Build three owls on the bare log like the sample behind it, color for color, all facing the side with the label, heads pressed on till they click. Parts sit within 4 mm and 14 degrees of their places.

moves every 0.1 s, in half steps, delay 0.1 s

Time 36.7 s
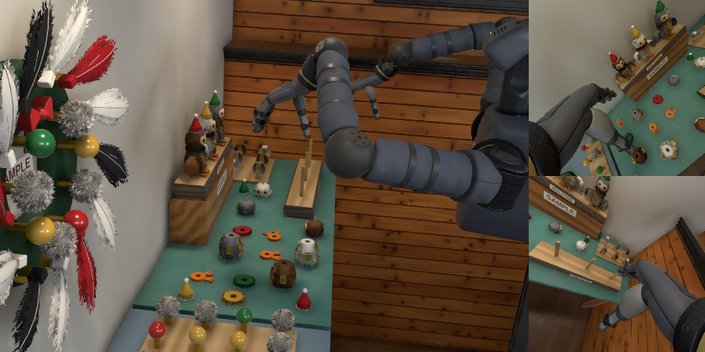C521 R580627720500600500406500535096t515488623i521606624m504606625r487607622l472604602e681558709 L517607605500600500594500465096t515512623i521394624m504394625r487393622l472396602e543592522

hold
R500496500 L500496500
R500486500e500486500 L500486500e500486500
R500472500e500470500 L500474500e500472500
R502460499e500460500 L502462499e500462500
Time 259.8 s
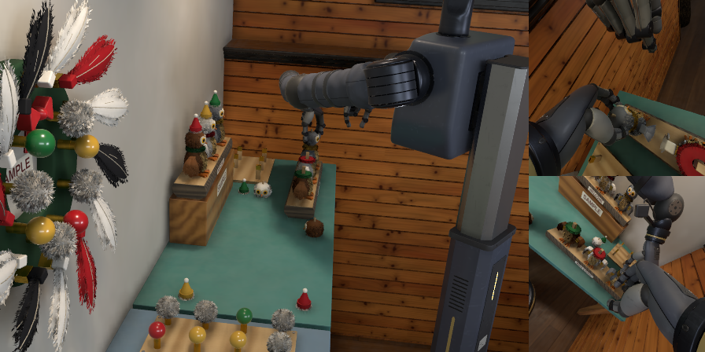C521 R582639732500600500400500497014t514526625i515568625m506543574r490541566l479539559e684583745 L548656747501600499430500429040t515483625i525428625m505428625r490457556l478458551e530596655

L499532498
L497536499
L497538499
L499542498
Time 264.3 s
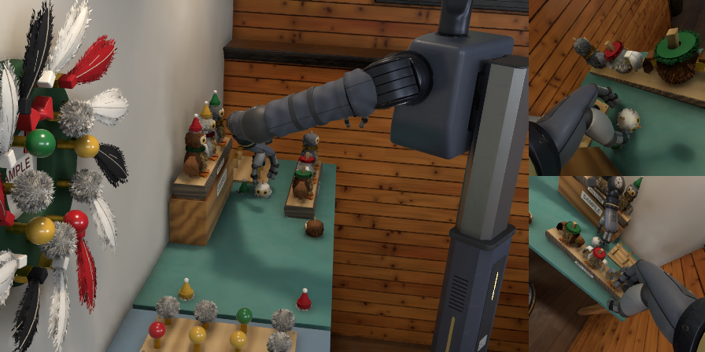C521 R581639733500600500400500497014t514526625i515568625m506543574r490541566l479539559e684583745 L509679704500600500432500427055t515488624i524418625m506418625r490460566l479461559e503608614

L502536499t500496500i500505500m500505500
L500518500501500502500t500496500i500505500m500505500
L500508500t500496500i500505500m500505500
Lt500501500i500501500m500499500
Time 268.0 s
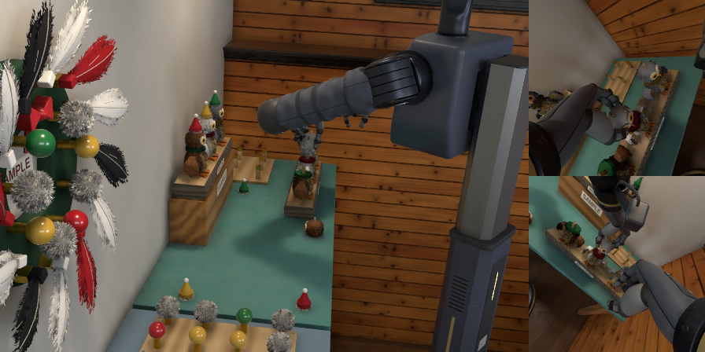C521 R581639733500600500400500497014t514526625i515568625m506543574r490541566l479539559e684583745 L543651715499600499571499430041t515482624i524426625m506427625r490458556l478458551e512607633

L500508500
L500508500
L500508500
L499510498
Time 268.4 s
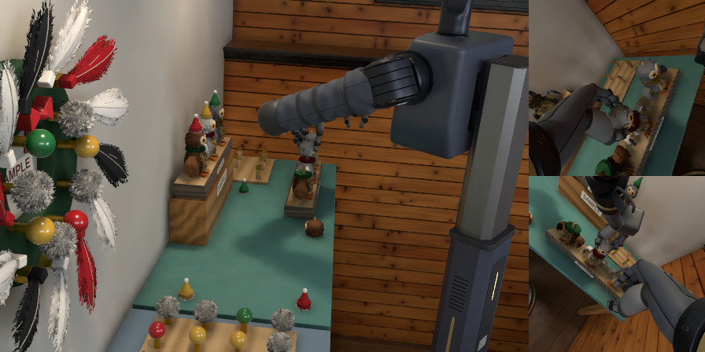C521 R581639733500600500400500497014t514526625i515568625m506543574r490541566l479539559e684583745 L543653715499600499571500430041t515482624i524426625m506427625r490458556l478458551e513608632

L499510498
L499510498
hold
hold
L499510498t502476494i499511498m500510497r500499500
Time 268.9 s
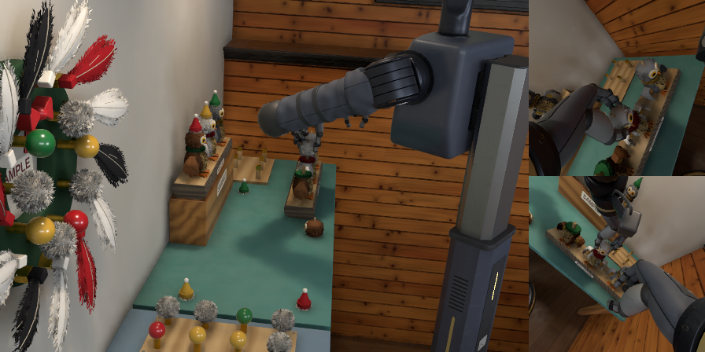C521 R582639733500600500400500497014t514526625i515568625m506543574r490541566l479539559e684583745 L543654715499600499571500430041t515483624i524426625m506427625r490458556l478458551e513609632

L499512498t504461487i498518496m500517494r500500501
L499516498t506452480i497524493m500522491
L499520498m500523491
L500516500t505452479i497526492m500524490r500499499
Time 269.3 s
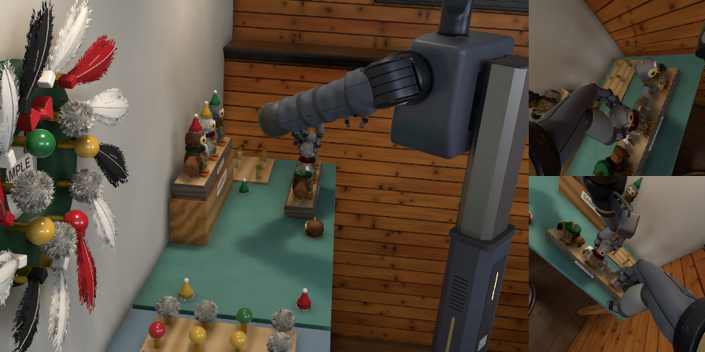C521 R582639733500600500400500497014t514526625i515568625m506543574r490541566l479539559e684583745 L543655715499600499571500430040t515481624i524426625m506427625r490458557l478458551e513609632

L497518499m499524491
L498522501t506452479
L498524501
L497528499
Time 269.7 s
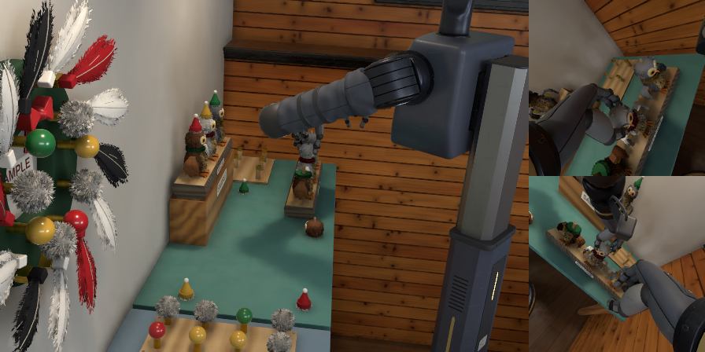C521 R582639733500600500400500497014t514526625i515568625m506543574r490541566l479539559e684583745 L543656715499600500571500430039t514481624i525427625m505427625r490457556l478458551e513610632

L497532499
L497534499
L497530499
L497534499
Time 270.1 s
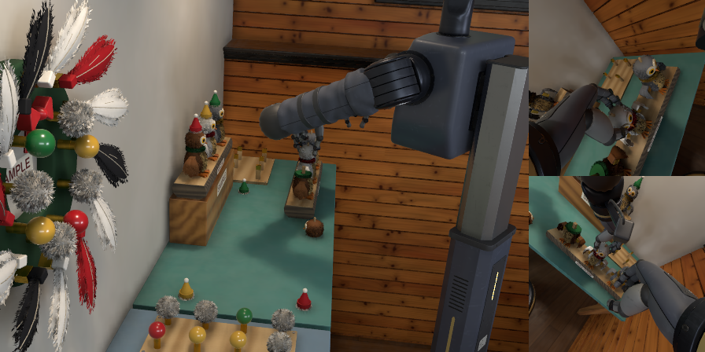C521 R582639732500600500400500497014t514526625i515568625m506543574r490541566l479539559e684583745 L543657715499600500571501430039t514481624i525427625m505427625r490457556l478458551e514610632

hold
L497534499
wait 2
Lt503473493i498513497m501512496
L497532499t501500500i500501500m500501500
Lt500501500i500498500m500499500
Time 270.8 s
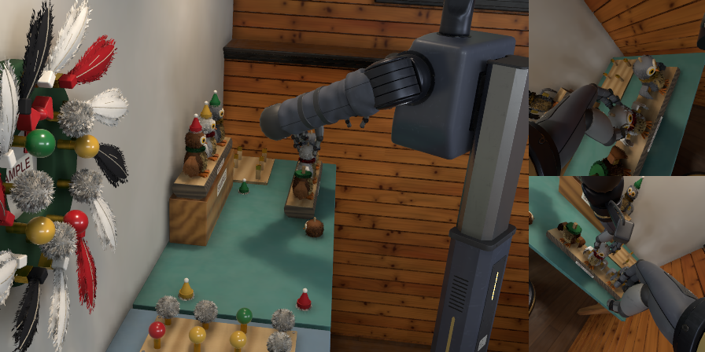C521 R582639732500600500400500497014t514526625i515568625m506543574r490541566l479539559e684583745 L543657715499600500571501430040t513482624i525427625m505427624r490457556l478458551e514611632

L498530496t500502500i500497500m499497501
Lt500502500i500496500m500497500
Lt500507500i500493500m500492500r500501502l500501501
Lt501504500i499495500m501495500r500500504l500500503
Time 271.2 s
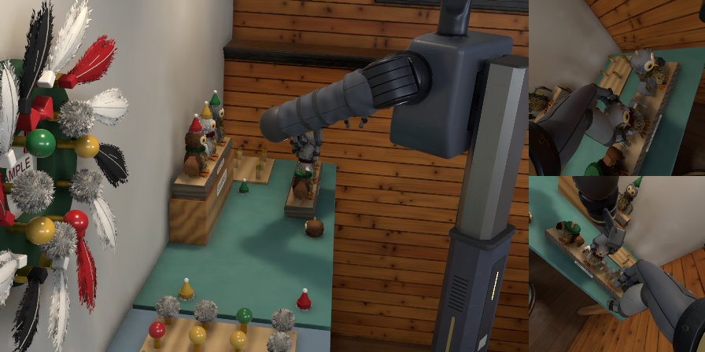C521 R581640733500600500400500497014t514526625i515568625m506543574r490541566l479539559e684583745 L542661715500600498571499430046t513485624i525424625m505424625r490457556l478458551e514612631

Lt501502500r500501504l500501503
L499494503t501503500i499496500m501496500r500503504l501502506
L501468502503500501500i499495500m501495500r500502504e491482506
L503438501r500502504l500500503
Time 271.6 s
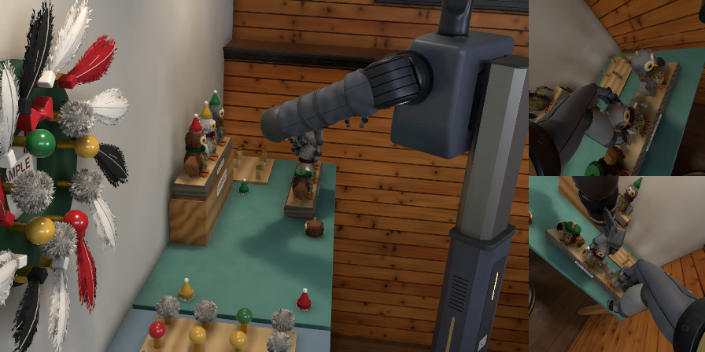C521 R581639733500600500400500497014t514526625i515568625m506543574r490541566l479539559e684583745 L543661715499600499571500430056t514489624i524419625m506418625r490459561l478460555e514612631

L503434490502498499500r500500502l500500502
L503444475500494500500r500500502
L499466440500486500500
L499484408500476500500e479508459
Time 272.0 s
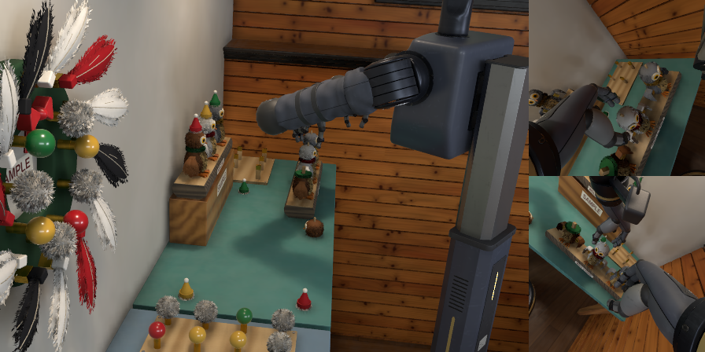C521 R581639733500600500400500497014t514526625i515568625m506543574r490541566l479539559e684583745 L543648713499600500573501432062t515492624i523415625m506414625r490460565l478461559e511607632

L501500385500470500500r500500501e482520449
L502510376500468500500e486528443
L502522376497468499500e483520442
L502530378497468499500e467474457
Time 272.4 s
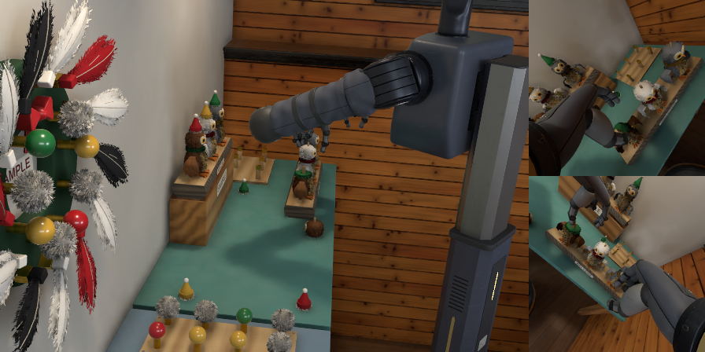C521 R581639733500600500400500497014t514526625i515568625m506543574r490541566l479539559e684583745 L543646690499600501585502448062t515492624i523415625m506414625r490460566l478461559e507611621

L502536378497468499500e459440473
L499540380497468499500e465438482
L500550383497470499500e476462479
L502558389497470499500e488490475
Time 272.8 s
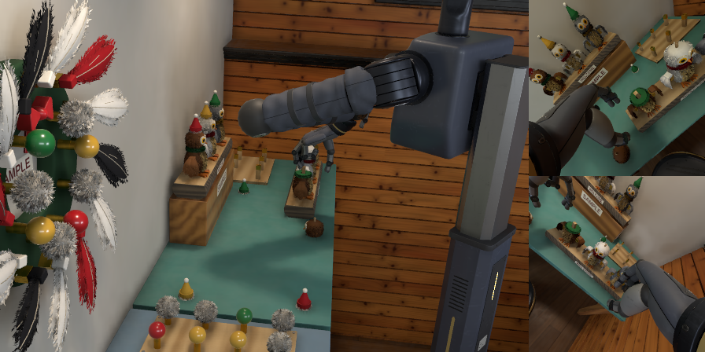C521 R581640733500600500400500497014t514526625i515568625m506543574r490541566l479539559e684583745 L543655661499600501596501472062t515492624i523415625m506414625r490460566l478461559e499601612

L501570400497474499500e498520464
L501578418497478499500e503540455
L502570447499486498500e508538467
L500554474500494500500e508524484
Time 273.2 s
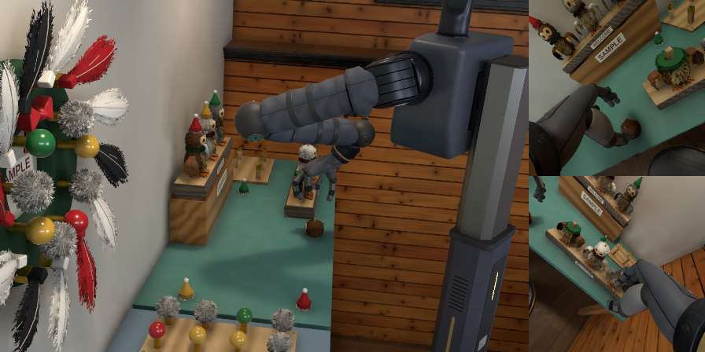C521 R581639733500600500400500497014t514526625i515568625m506543574r490541566l479539559e684583745 L544668643500600500599500488062t515492624i523415625m506414625r490460566l478461559e499605606

L499530492
hold
hold
hold
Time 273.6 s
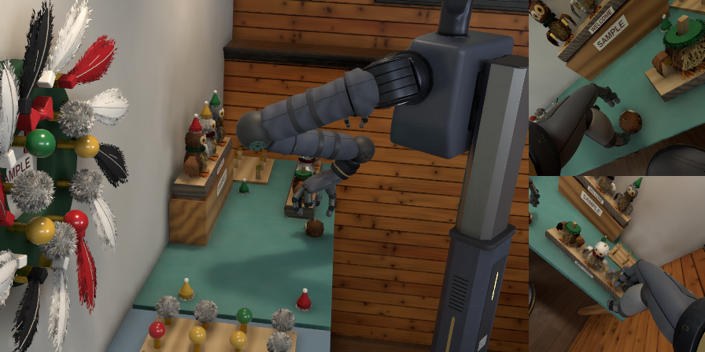C521 R581639733500600500400500497014t514526625i515568625m506543574r490541566l479539559e684583745 L544675639500600500600500491062t515492624i523415625m506414625r490460566l478461559e500608603

L502514499t500495500i500505500m500504500
L503532501500498500500t500494500i500506500
L503544501m500505500
L502548499t500496500i500505500m500505500
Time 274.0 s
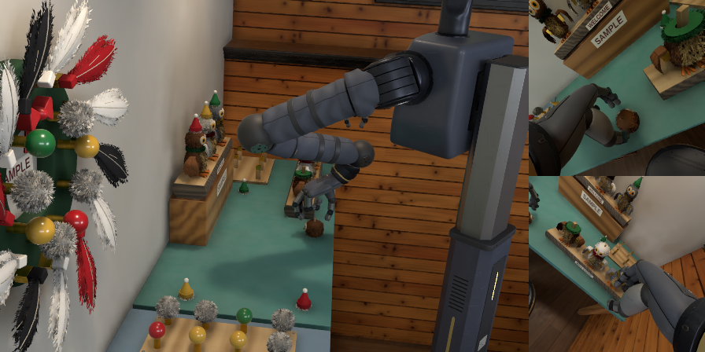C521 R581639733500600500400500497014t514526625i515568625m506543574r490541566l479539559e684583745 L544681639500600500600500492053t515487624i523420625m506418625r490460566l478461559e502611603

L500536500t500496500i500505500
L500520500t500496500i500505500m500504500e502502506
Lt500496500i500504500m500504500e500498506
Lt500501500i500499500m500504500
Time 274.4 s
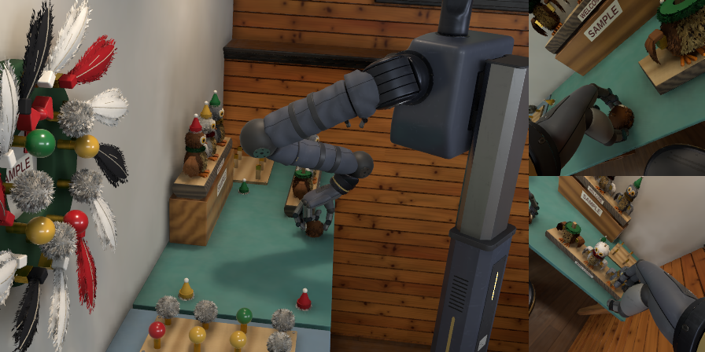C521 R581639733500600500400500497014t514526625i515568625m506543574r490541566l479539559e684583745 L544686639500600500600500491045t515484624i524424625m506423625r490460566l478461559e503613603

L499502498t500501500i500499500m500499500
Lt501494500i500503500m500502500r500499499
Lt501486498i500507499m500505499r500500497l501500497
Lt502482497i499509499m500508498
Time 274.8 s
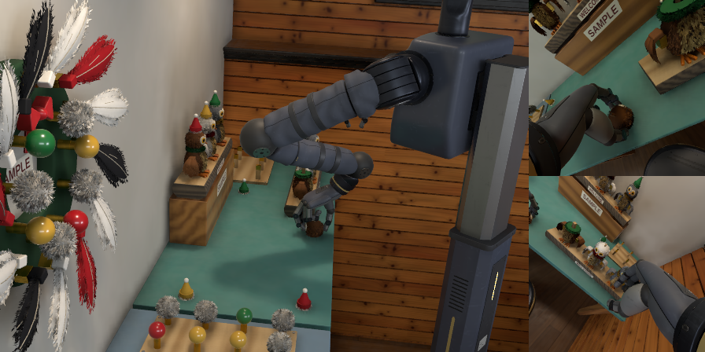C521 R581639733500600500400500497014t514526625i515568625m506543574r490541566l479539559e684583745 L544687639500600500600500491044t515483624i524424625m506424625r490460565l478461559e503613603

L500496500t501483497r500500497
L501480502499502498500t501483497i499510498m500509498r500500497l501499498
L502460504498506496500i499510498r500500497l501499498
L507438512498520490500r500500497l500500498e477454501
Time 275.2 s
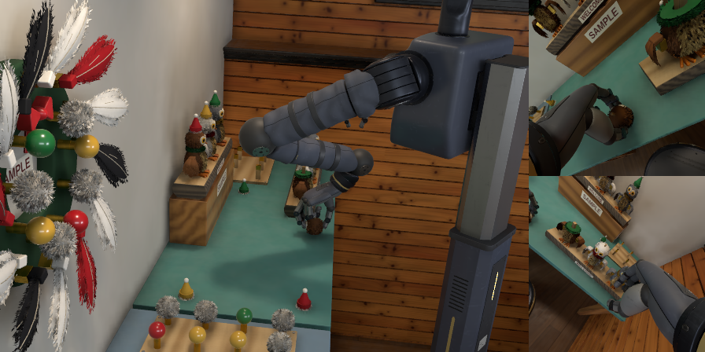C521 R581639733500600500400500497014t514526625i515568625m506543574r490541566l479539559e684583745 L544684640501600500600499490040t515481624i524426625m507426625r490460561l479460556e502612603

L516424524496536480500r500500497l500500498e468430500
L517428532492550475500e468418496
L517440536489558474500t501484497r500499498l500499498e470416491
L516450539488562477500e475418493
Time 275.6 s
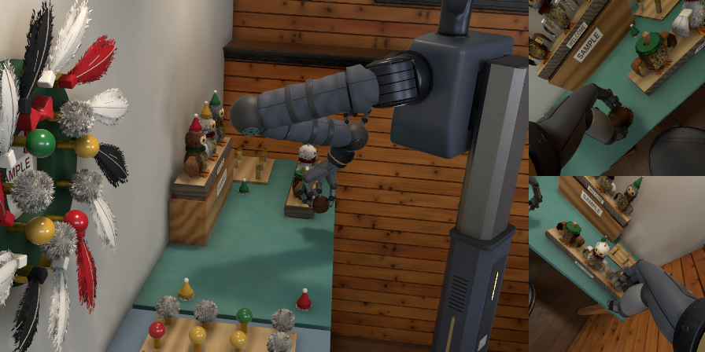C521 R581639733500600500400500497014t514526625i515568625m506543574r490541566l479539559e684583745 L548667646516598491588482457037t515480624i523427625m507428625r490460558l479460553e494594602

L516458539487562479500e482424499
L514462540489562483500r499499499l500499499e488432503
L511466539488564487500e495438513
L510470539487566490500t501484497i500509499m499508498r500499499l500499499e498442522
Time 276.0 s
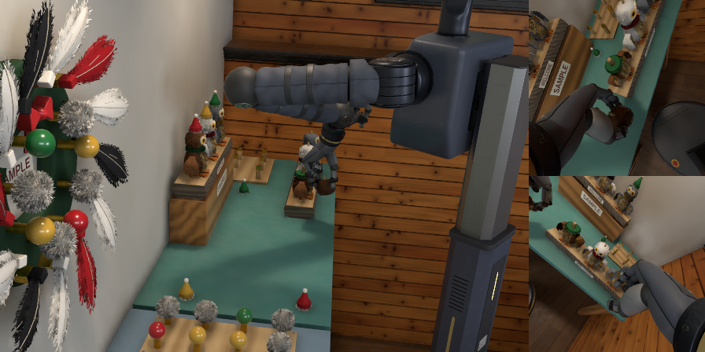C521 R581639733500600500400500497014t514526625i515568625m506543574r490541566l479539559e684583745 L552659653520594473556466424036t515479624i523428625m507428625r490459557l478458552e492579604

L506472541489566494500
L503474540494566496500
L502476536497566497500r500498499
L501478534497568499500
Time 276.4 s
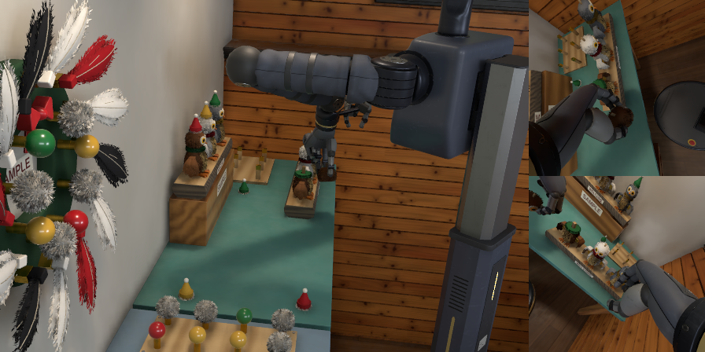C521 R581639733500600500400500497014t514526625i515568625m506543574r490541566l479539559e684583745 L552653661509592461518460410036t515479624i524428625m506428625r490458556l478458551e493571609

L498480533500568500500e506468521
L496482532506566498500e505470511
L491482530507566497500e503484503
L488484529511566495500e500496496
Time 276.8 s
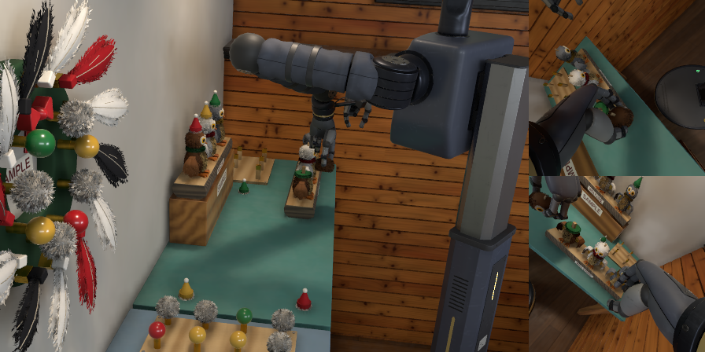C521 R581639733500600500400500497014t514526625i515568625m506543574r490541566l479539559e684583745 L551649668490592463472462412036t515479624i524428625m506428625r490457556l478458551e494565613

L485486528512566493500e495500487
L478488526514564488500e495510483
L476492525514564486500
L473494524514562481500
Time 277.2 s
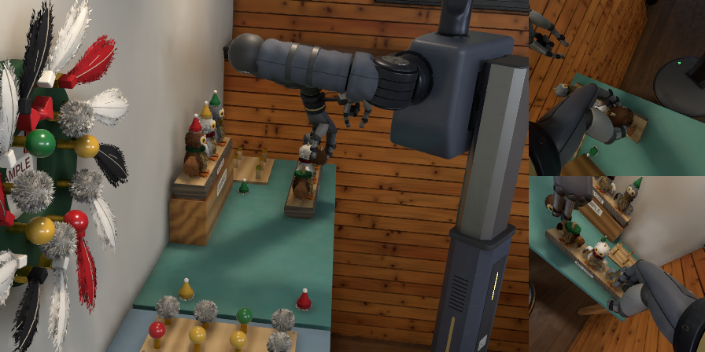C521 R581640733500600500400500497014t514526625i515568625m506543574r490541566l479539559e684583745 L547646675482596479431473433036t515479624i524429625m506428625r490457556l478458551e494565611

L471496525514562477500
L469504524512558476500
L468508522510554477500
L474514515507540480500
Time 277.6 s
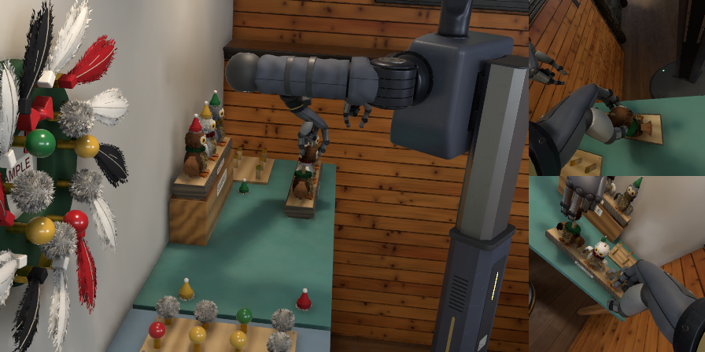C521 R581639733500600500400500497014t514526625i515568625m506543574r490541566l479539559e684584745 L540646681495600496404494473036t515479624i524429625m506428625r490457556l478458551e493578608

L482518509504526488500
L491514506502514495500
hold
hold
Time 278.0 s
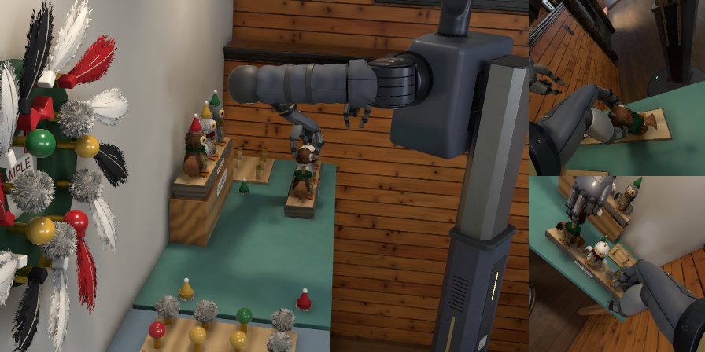C521 R581639733500600500400500497014t514526625i515568625m506543574r490541566l479539559e684584745 L538649683501600498401501485037t514480625i524428625m506428625r490457556l478458551e494583610

Lt502482496i498509498m500507498
hold
L500504500
L502508499
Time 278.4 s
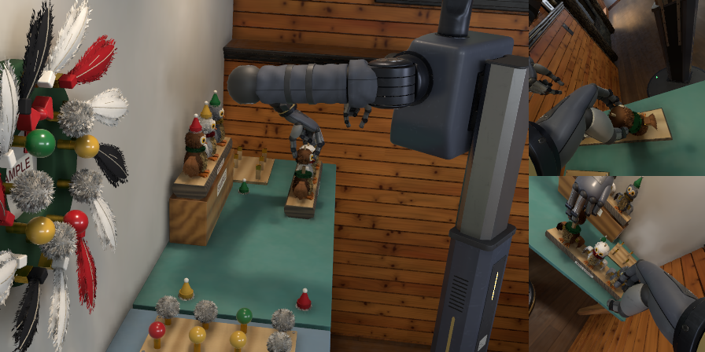C521 R581639733500600500400500497014t514526625i515568625m506543574r490541566l479539559e684584745 L538649683501600498401500485040t515481625i524427626m506427625r490457556l478458551e494582610

L502510499
L502510499e502500504
L500510500e502500504
L500510500e501502502
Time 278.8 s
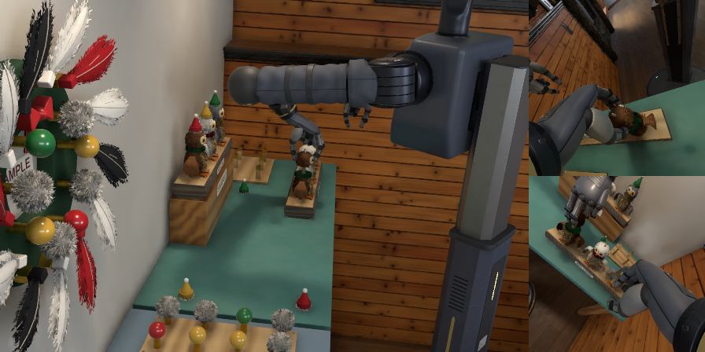C521 R581639733500600500400500497014t514526625i515568625m506543574r490541566l479539559e684583745 L538651683501600498401500485041t515482625i524426626m506426625r490457556l478458551e494583610

L500510500
L500508500
L500508500
L500508500
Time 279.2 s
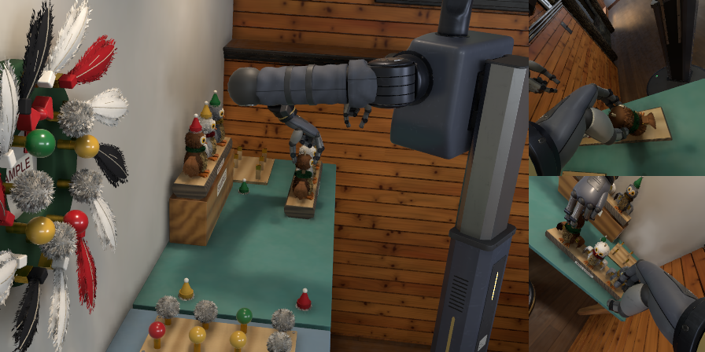C521 R581639733500600500400500497014t514526625i515568625m506543574r490541566l479539559e684583745 L538653683501600498401500485042t515483625i524426626m506426625r490457556l478458551e494584611

L500510500
L499512498
hold
L499510498
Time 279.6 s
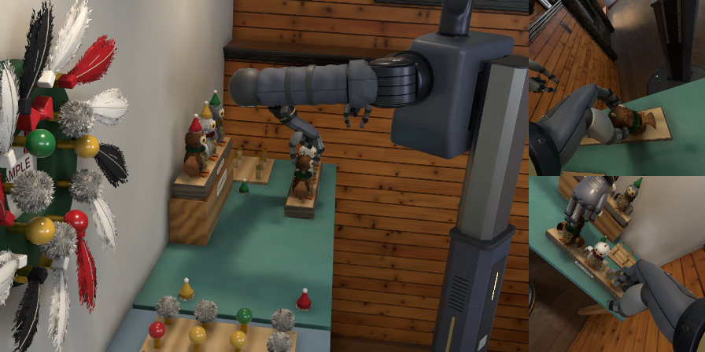C521 R582639733500600500400500497014t514526625i515568625m506543574r490541566l479539559e684583745 L538654683500600498401500485042t515483625i524426626m506426625r490457556l478458551e494584611

hold
Lt500479496
L500500500
hold
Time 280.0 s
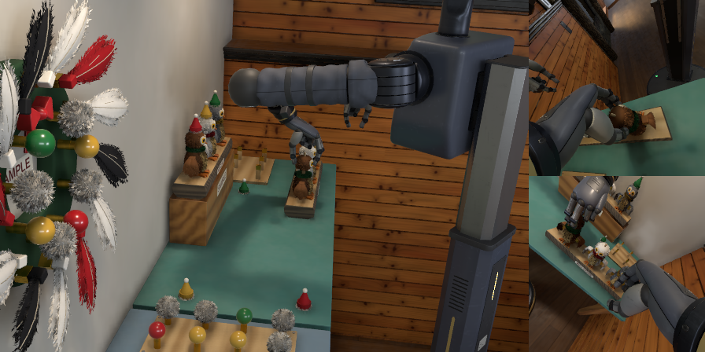C521 R581639733500600500400500497014t514526625i515568625m506543574r490541566l479539559e684583745 L538654683500600498401500485042t515483625i524426626m506426625r490457556l478458551e494585611

L500502500
hold
hold
hold
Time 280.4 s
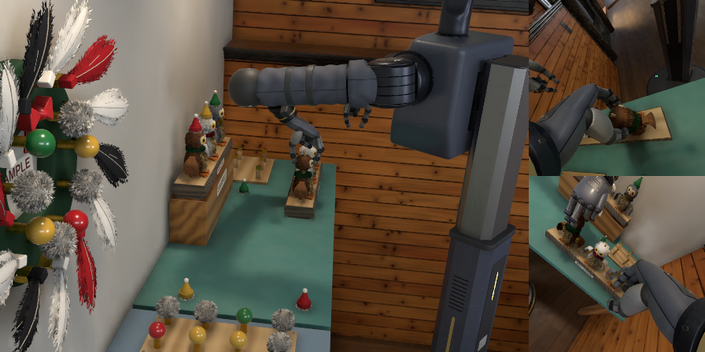C521 R581639733500600500400500497014t514526625i515568625m506543574r490541566l479539559e684583745 L538654683500600498401500485042t514483625i524426626m506426625r490457556l478458551e494584611

Lt502473493i498514497m501511497r499500501
L499508498t504458485i497522494m500519494r499501501l501501501
L499512498t505450479i497526492m500523491
L501516497i497527492m499524491
L502520499t506451479r500499499l500499499
L500516500
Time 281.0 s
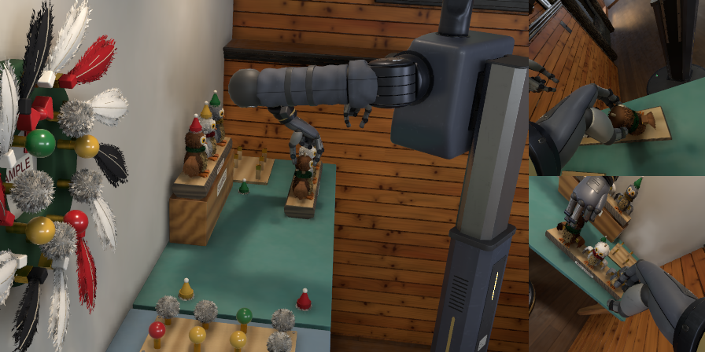C521 R582639733500600500400500497014t514526625i515568625m506543574r490541566l479539559e684583745 L538655683500600498401500485040t513481624i525427626m506426625r489458557l478459552e494585611

L500518500
L502522499
L500524500
L500528500497500499500
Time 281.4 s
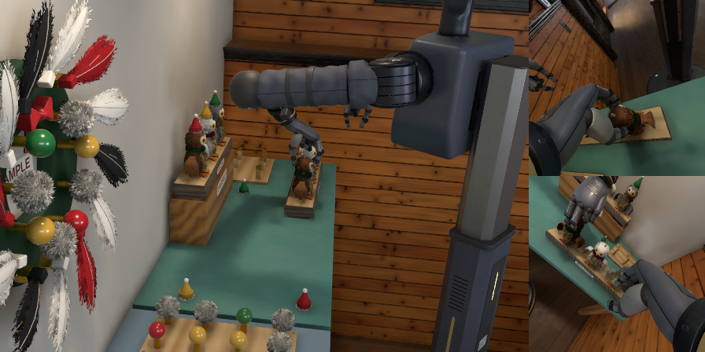C521 R582639733500600500400500497014t514526625i515568625m506543574r490541566l479539559e684583745 L538656683500600498401500485040t514482624i525427626m505427625r490457556l478458551e495586611

L500532500
L500534500
L499532498
L499536498
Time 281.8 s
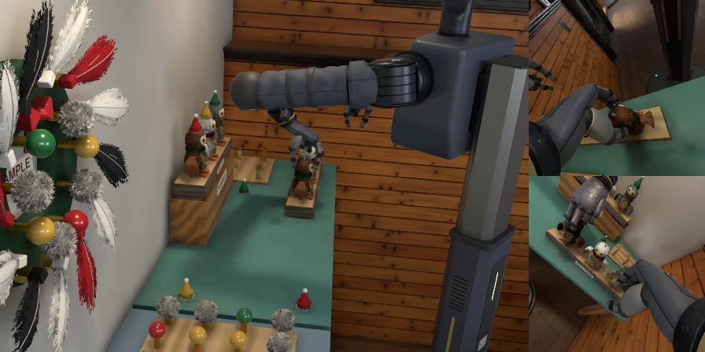C521 R582639732500600500400500497014t514526625i515568625m506543574r490541566l479539559e684583745 L538657683500600498401500485040t514482624i525427625m505427625r490457556l478458551e495587611

L497502503
L498502501
hold
L500504500
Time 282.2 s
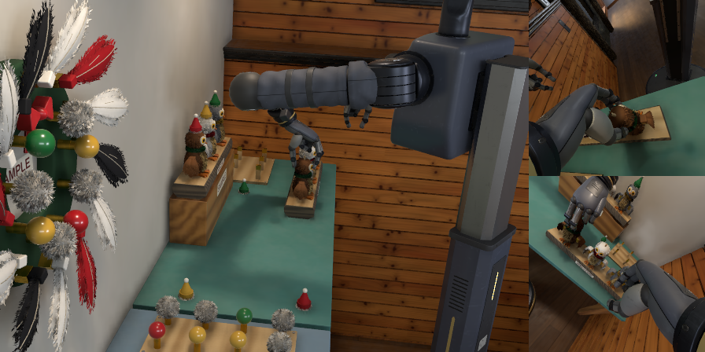C521 R581640733500600500400500497014t514526625i515568625m506543574r490541566l479539559e684584745 L538657683500600497401500485040t514482624i525427626m505427625r490457556l478458551e495587611

hold
hold
L498500501
hold
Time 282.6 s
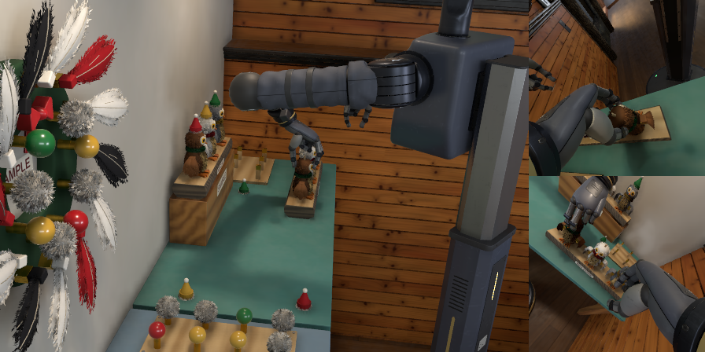C521 R582639733500600500400500497014t514526625i515568625m506543574r490541566l479539559e684583745 L538657683500600497401500485040t514482624i525427626m505427625r490457556l478458551e495587611

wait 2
Lt505457484i497522493m500521492
Lt502481496i499510498m500509497
Lt500501500i500499500m500499500
Lt500502500i500498500m500498500
Lt500502500i500497500m500497500
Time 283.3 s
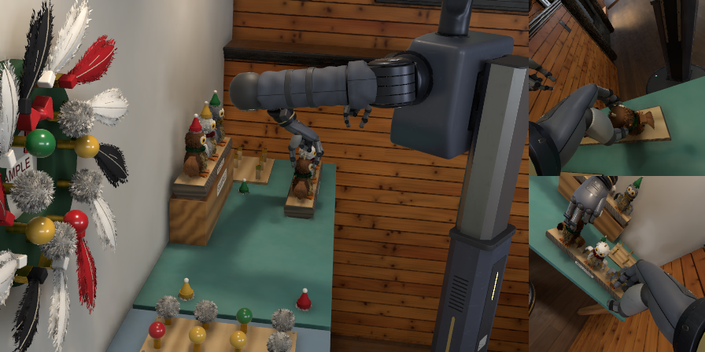C521 R581639733500600500400500497014t514526625i515568625m506543574r490541566l479539559e684583745 L538657683501600497401500485042t514483624i525426626m505426625r490457556l478458551e495587611

Lt500503500i500497500m500497500
Lt501508500i499492500m500491500r500502503l500502503
Lt501505500i499495500m501494500r500501503l500501503
Lt501501500m501498500r500502506l501502505
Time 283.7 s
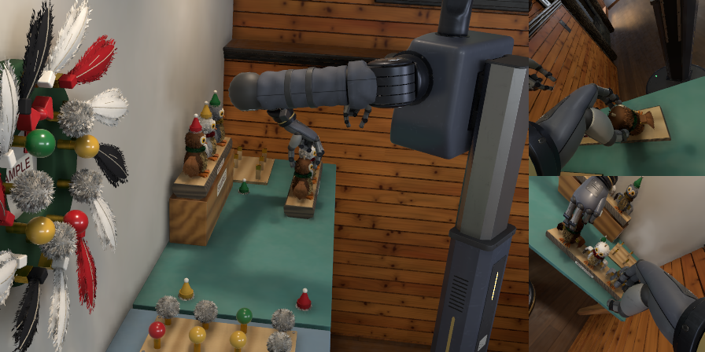C521 R581639733500600500400500497014t514526625i515568625m506543574r490541566l479539559e684583745 L538657683501600497401500485056t514489625i525419626m505418625r490458557l478459552e495587611

Lr500500504l501500503
Lt500498500r500500502l500500503
Lr500500502l500500502
Lr500500502
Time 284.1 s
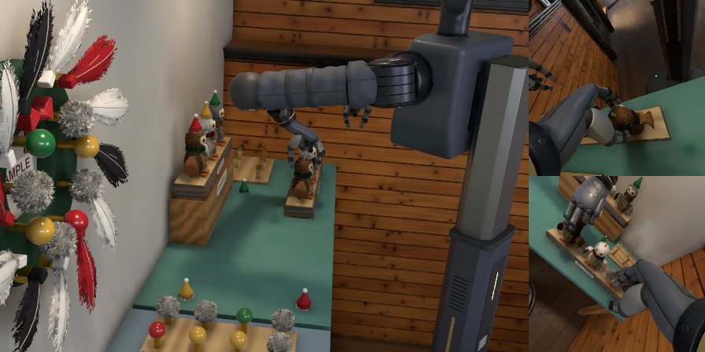C521 R581639733500600500400500497014t514526625i515568625m506543574r490541566l479539559e684583745 L538657683501600497401500485055t515489624i524418626m506418625r490459562l478460557e495587611

Lr500500502l501500501
Lr500500502l501500501
hold
L503500501l500501501e503520497
Lr500501501e507550486
Le511562485
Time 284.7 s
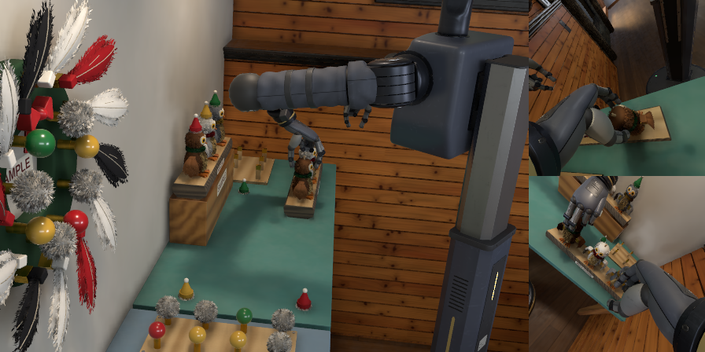C521 R581639733500600500400500497014t514526625i515568625m506543574r490541566l479539559e684583745 L538657683501600497401500485055t515488624i524418626m506418625r490459565l479460559e495589611

Ll501500501e516564487
Le520562490
Le523560493
Le526560496
